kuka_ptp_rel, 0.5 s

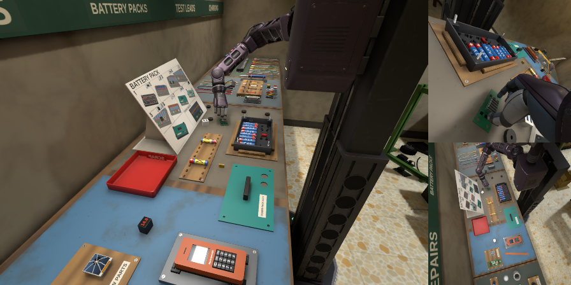R joints 70 64 -110 96 122 -52 -101, 349 -237 825, 0 0 -100, -35 94 0, 22, tips 12 16 104, 13 63 106, 6 37 62, -8 34 55, -18 33 50. Torso joints 715. Base. Camera 183 650 1266, 20 -82 -54, -97 -23 -1

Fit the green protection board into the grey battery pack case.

PTP_REL {A1 -1.58, A2 -0.93, A3 0.27, A4 -1.60, A5 0.37, A6 0.67, A7 -1.28}
GRIP(21.6)
